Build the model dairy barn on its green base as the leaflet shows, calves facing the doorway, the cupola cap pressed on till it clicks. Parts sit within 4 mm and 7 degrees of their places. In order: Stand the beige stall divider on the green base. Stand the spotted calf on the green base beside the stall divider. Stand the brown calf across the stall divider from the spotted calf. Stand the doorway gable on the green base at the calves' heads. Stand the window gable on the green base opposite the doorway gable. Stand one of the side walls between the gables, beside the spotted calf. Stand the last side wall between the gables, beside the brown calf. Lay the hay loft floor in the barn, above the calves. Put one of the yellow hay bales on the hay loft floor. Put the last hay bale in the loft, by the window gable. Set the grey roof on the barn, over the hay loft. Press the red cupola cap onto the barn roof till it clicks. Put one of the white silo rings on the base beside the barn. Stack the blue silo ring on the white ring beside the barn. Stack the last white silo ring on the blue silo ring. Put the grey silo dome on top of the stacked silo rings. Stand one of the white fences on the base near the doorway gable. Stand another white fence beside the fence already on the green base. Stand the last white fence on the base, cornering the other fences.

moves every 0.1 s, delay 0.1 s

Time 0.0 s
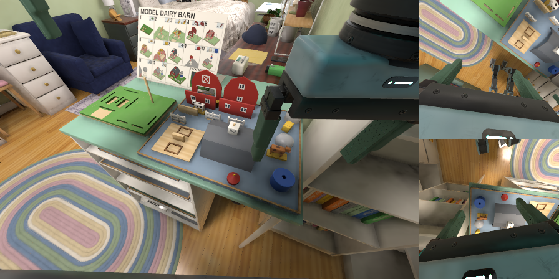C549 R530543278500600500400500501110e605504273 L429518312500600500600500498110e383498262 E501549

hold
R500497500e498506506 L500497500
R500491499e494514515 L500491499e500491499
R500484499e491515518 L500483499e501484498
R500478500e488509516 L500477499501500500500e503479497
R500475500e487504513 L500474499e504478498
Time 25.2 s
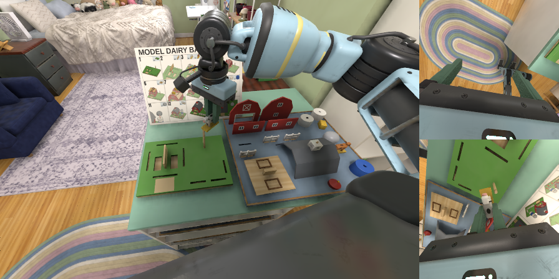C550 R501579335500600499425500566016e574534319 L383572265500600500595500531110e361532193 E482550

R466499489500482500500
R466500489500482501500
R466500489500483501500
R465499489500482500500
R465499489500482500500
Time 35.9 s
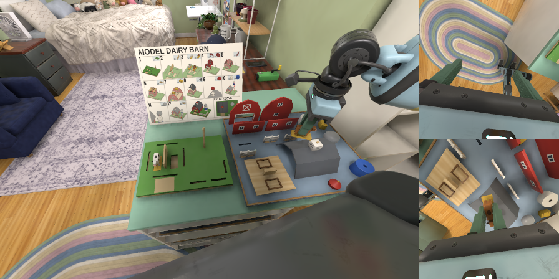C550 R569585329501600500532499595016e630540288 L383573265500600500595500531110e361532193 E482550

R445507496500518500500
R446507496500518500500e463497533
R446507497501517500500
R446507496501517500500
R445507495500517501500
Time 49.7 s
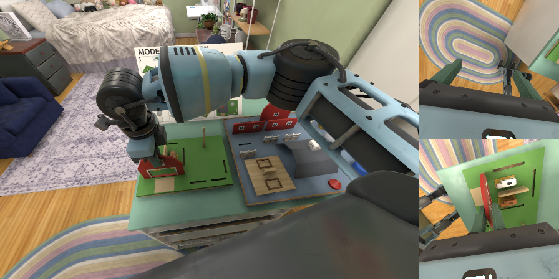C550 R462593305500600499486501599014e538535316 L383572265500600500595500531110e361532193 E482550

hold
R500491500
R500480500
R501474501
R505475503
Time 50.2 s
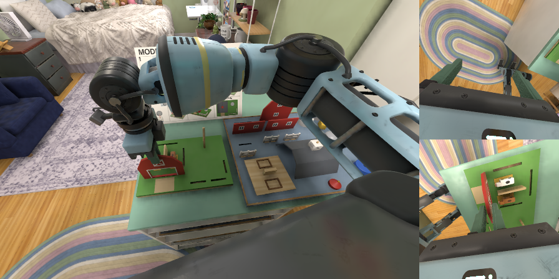C550 R462587305500600499486501599014e539533316 L383572265500600500595500531110e361532193 E482550

R518482511
R531489520500500500504
R539495525
R543498527
R544500528e545499504
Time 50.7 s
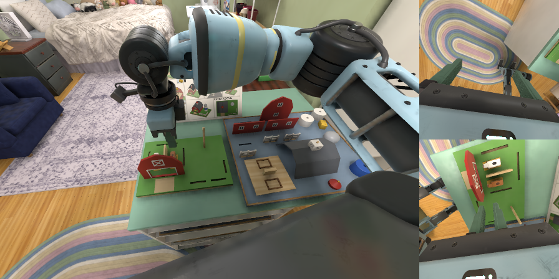C550 R476580314500600499486500599018e551529318 L383572265500600500595500531110e361532193 E482550

R544500529
R545500529500500500500
R545500529
R544501528
R544501528
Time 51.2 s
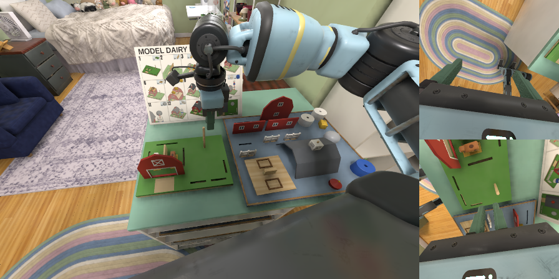C550 R499580329499600500486500599018e575530319 L384572265500600500595500531110e361532193 E482550

R544501528
R544501529e530500491
R544500529
R544500528
R545502528
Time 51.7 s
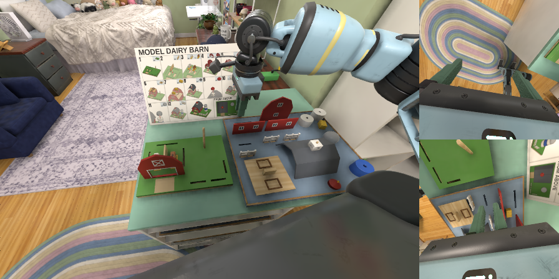C550 R523581345499600500486500599018e593532314 L383572265500600500595500531110e361532193 E482550

R545500528
R544500528
R544500528
R544501528
R544501528e508499496
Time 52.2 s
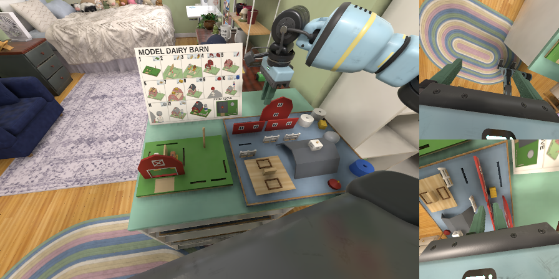C550 R550581363499600500486500599018e604535310 L383572265500600500595500531110e361532193 E482550

R542502527e505498497
R538502525
R527504518
R516505510
R507503505
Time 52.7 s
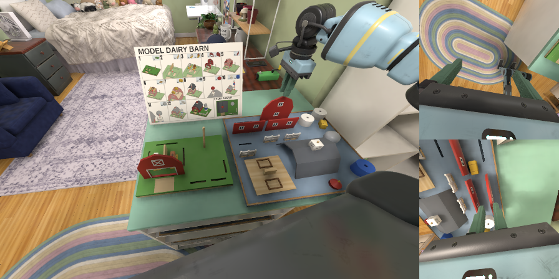C550 R569582375499600500486500599018e606534308 L384572265500600500595500531110e361532193 E482550

hold
hold
hold
R499508500500499500500
R499516501
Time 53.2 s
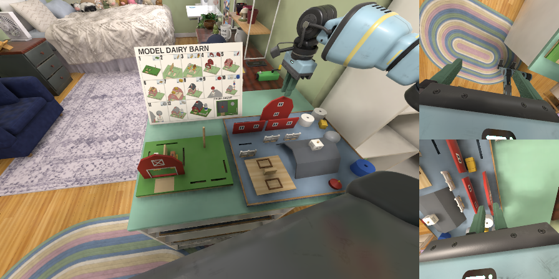C550 R570583376500600500486500599018e606535308 L384572265500600500595500531110e361532193 E482550

R499522501
R500523501
R500518500
R500511500
R500505500
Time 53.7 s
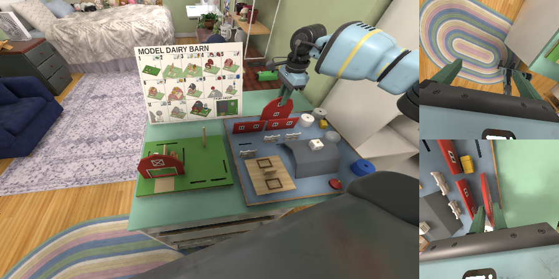C550 R569593376500600500485500599018e606539308 L384572265500600500595500531110e361532193 E482550

hold
hold
R500500500500500500482
hold
hold
hold
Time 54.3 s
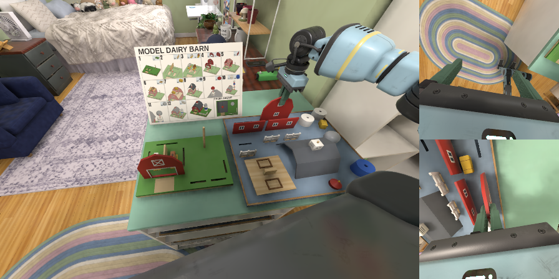C550 R569594376500600500485500599006e607539308 L384572265500600500595500531110e361532193 E482550

hold
hold
R500492500
R497483499
R486476495
R473475491
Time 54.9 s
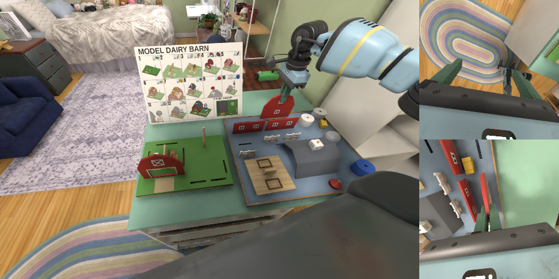C550 R568589376499600500485500599005e606538308 L384572265500600500595500531110e361532193 E482550

R462479488
R455484486e485491507
R452489485e482492508
R451491484e479492509
R452493484
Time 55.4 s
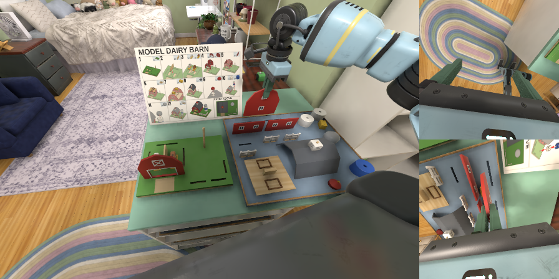C550 R548581369500600500485500599005e599534312 L383572265500600500595500531110e361532193 E482550

R452493485
R452493485
R451491484
R451492484
R452493484
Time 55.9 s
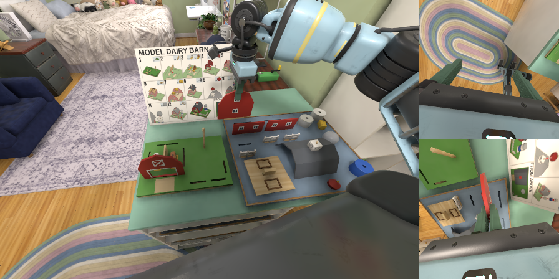C550 R519577359500600500485500599005e585532317 L383573265500600500595500531110e361532193 E482550

R452492484e465492505
R452492485500500501500e463492504
R452492485e462493501
R451492484
R451492484
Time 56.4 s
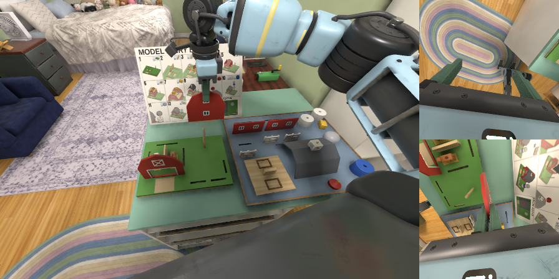C550 R495573351499600499485501599005e565528319 L383572265500600500595500531110e361532193 E482550

R452493484
R452496484
R453501484
R457511486
R464522489
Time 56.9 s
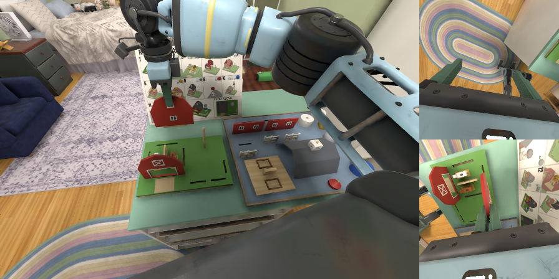C550 R469571342499600499485501599005e540526316 L383572265500600500595500531110e361532193 E482550

R477533493
R489538497
R497532499
R500520500
R500508500
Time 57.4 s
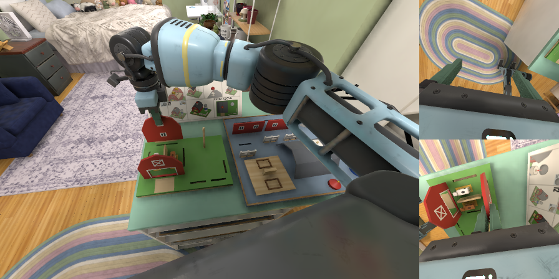C550 R457588338499600499485501599005e530534313 L383572265500600500595500531110e361532193 E482550

hold
R500500500
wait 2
R500502500500501499500
R500504499
R500506499
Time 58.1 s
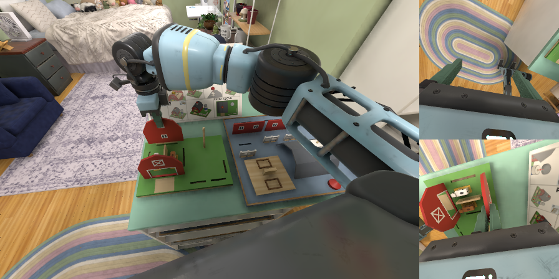C550 R457590339500600499486501599005e530536313 L383572265500600500595500531110e361532193 E482550

R500506500
R500505500
R500505500
R500506500
R500507500
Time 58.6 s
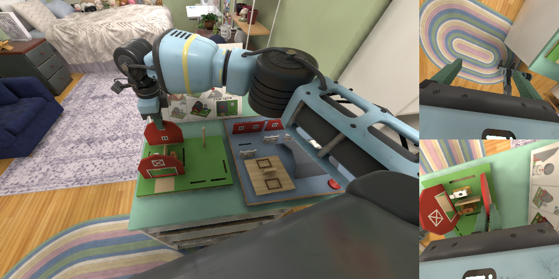C550 R457592339500600500486500599005e530537314 L383572265500600500595500531110e361532193 E482550

hold
hold
R500501500500500500510
R500501500500500500509
hold
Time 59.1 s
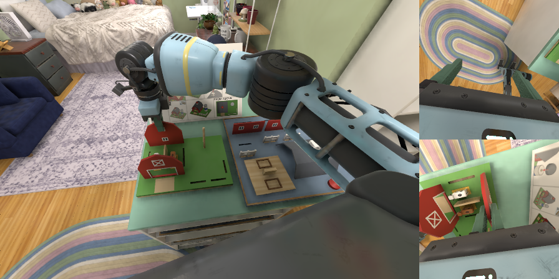C550 R457593339500600499486501599011e530538314 L383572265500600500595500531110e361532193 E482550

hold
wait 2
R500490500
R500479500
R501473500
R505473500
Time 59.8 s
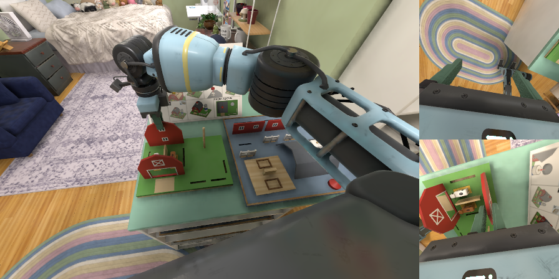C550 R457591338500600499486501599014e530536313 L383572265500600500595500531110e361532193 E482550

R520482504
R535493508500500500504
R546503511
R551508511e551499511
R552511511e550501508
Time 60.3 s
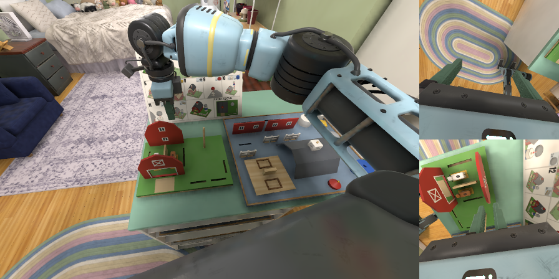C550 R471582342499600500486500599018e544532318 L383572265500600500595500531110e361532193 E482550

R551512511e548506505
R551513511
R551512511
R552513511
R551512511
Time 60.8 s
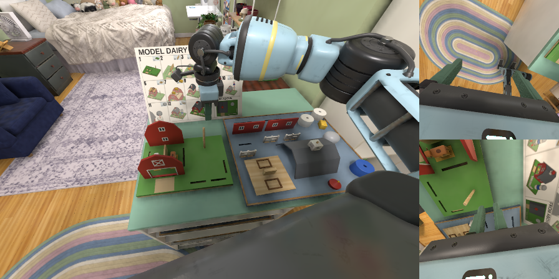C550 R499588348499600500486500599018e572535320 L383572265500600500595500531110e361532193 E482550

R551512511
R551513511
R549514510
R544514509e532504487
R532512507
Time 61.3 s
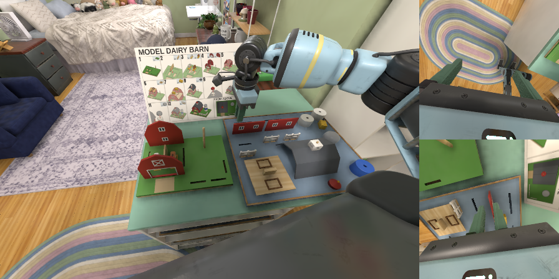C550 R527595354499600500486500599018e594539315 L383572265500600500595500531110e361532193 E482550

R519508504
R508505502
hold
hold
hold
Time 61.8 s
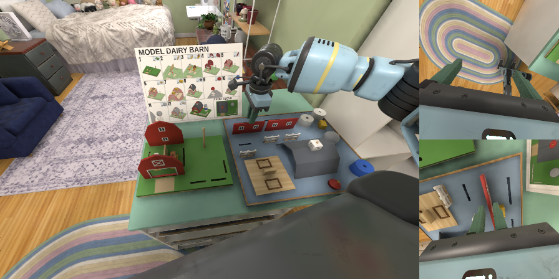C550 R537600356499600500486500599018e600540312 L383573265500600500595500531110e361532193 E482550

R500506500
R500512500500499500500
R500516500
R500517500
R500513500
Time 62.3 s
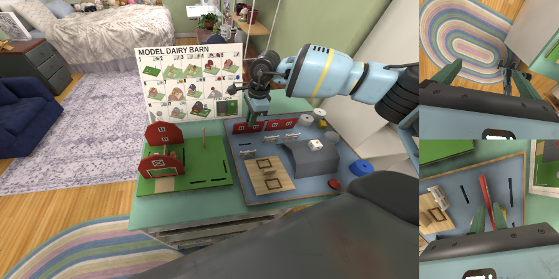C550 R537605356499600500485500599018e600542312 L383572265500600500595500531110e361532193 E482550

R500508500
hold
R500501500
R500500500501500500482
hold
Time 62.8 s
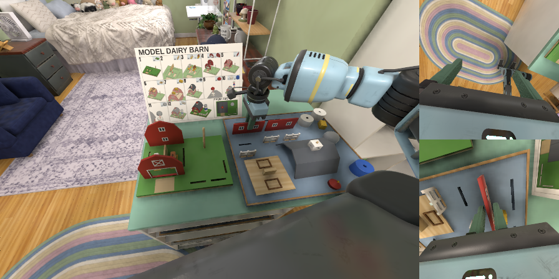C550 R537608356499600500485500599018e600544312 L383572265500600500595500531110e361532193 E482550

hold
hold
hold
hold
R500490500
R500479500
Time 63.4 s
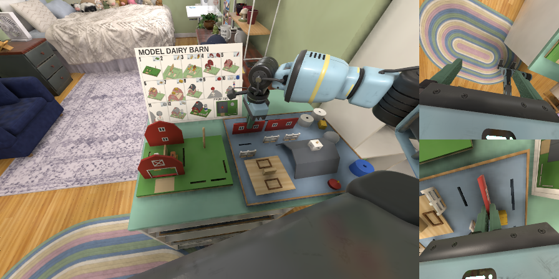C550 R537608356500600500485499599005e600544312 L383572265500600500595500531110e361532193 E482550

R500464500
R499454499
R495448498499498500500e497478500
R490451496499495500500e492476502
R479460493500490500500
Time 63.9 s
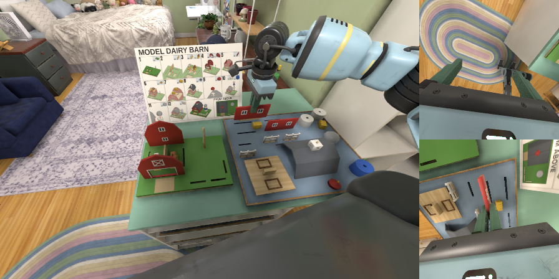C550 R536585356499600500483499599005e600536312 L383572265500600500595500531110e361532193 E482550

R468471488500486500500
R462482486500483500500
R461491486500482500500
R461496486500482500500
R462499485500482500500
